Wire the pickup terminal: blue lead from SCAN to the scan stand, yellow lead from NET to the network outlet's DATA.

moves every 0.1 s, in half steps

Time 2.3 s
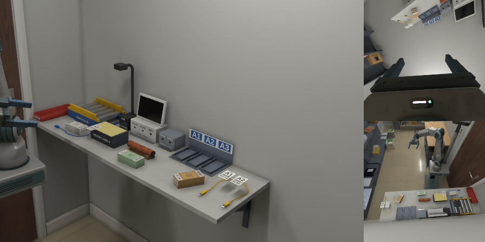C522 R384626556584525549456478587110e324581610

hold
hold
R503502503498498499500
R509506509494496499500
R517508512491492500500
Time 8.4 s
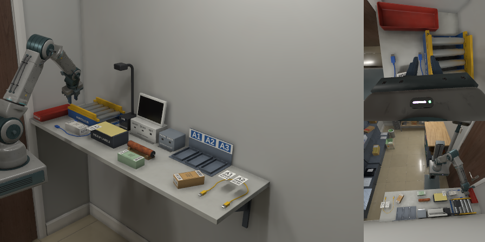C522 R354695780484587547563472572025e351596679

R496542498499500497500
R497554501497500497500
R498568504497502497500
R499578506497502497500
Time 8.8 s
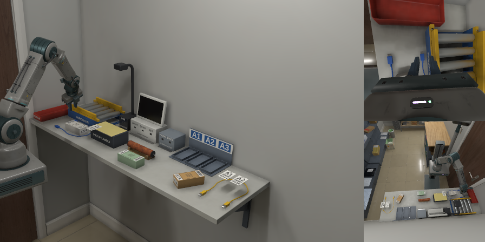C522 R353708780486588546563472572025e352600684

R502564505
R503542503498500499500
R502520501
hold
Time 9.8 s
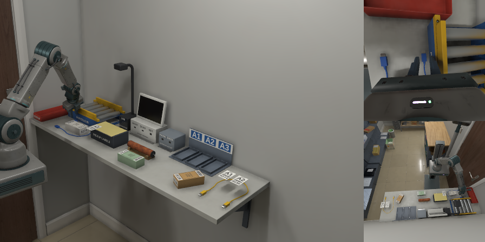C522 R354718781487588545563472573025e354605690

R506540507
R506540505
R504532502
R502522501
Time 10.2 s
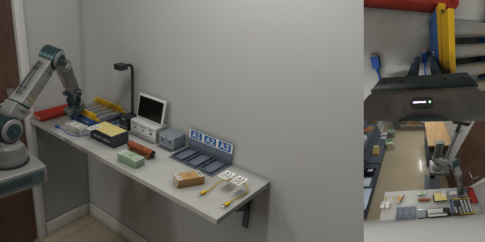C522 R355726782487588545563473573025e357610694

hold
R500502500
R499502502500500500475
hold
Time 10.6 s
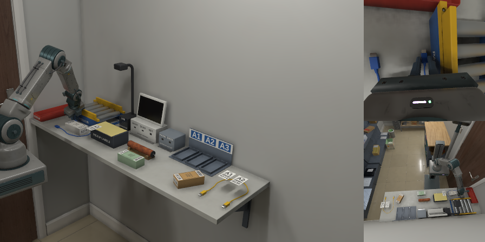C522 R355726782487588545563472573015e358611694

hold
R500502500
R500494500
R499482497
R495456496
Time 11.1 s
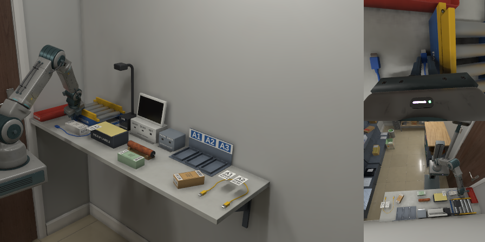C522 R355725782487588545563472573015e357610694

R493430492500502500500e465456471
R496414489497508501500
R499410487494520504500
R511422481493530506500
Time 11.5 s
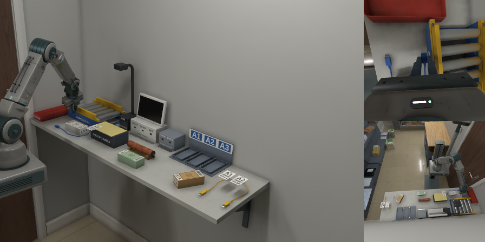C522 R354708780489589544568474568015e349600687

R524438476494534508500
R538456473494536508500
R551472470492536507500
R556484468493536506500
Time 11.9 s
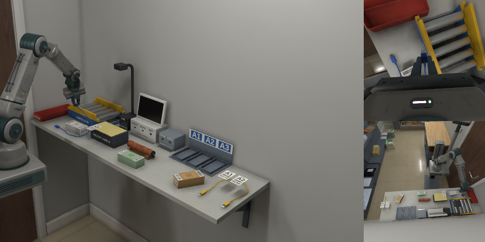C522 R360698775495590543583481552015e343594680

R561494468495536506500
R561498468497536507500
R561500468497536507500
R561500466496538505500
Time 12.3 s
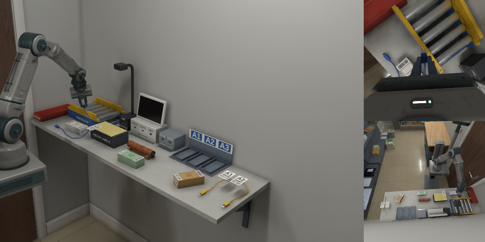C522 R374697768502592540596487525015e343593678

R561500466496538505500
R561500468498536504500
R561500468500536504500
R561500468500536504500
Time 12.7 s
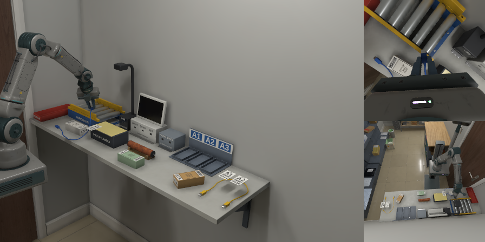C522 R385697762508593537600490502015e343593677

R561500468500538504500
R561502468500538504500
R561502468501536503500
R562506471503536503500
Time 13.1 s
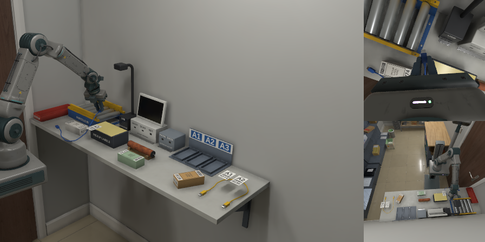C522 R400697754516593534596494471015e345593677

R562512475503538503500
R560524483503538503500
R555534494504536502500e509526537
R549550504504534502500
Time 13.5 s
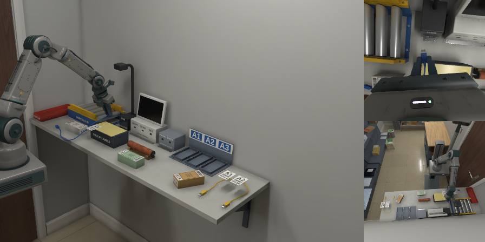C522 R412702750522593531584497446015e347597682

R541564516504528502500
R532564521504520502500
R520548518
R510528511
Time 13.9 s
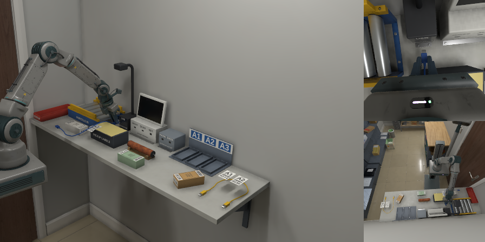C522 R419714754526592529575500434015e352605691

hold
R502504501501500498500
hold
hold
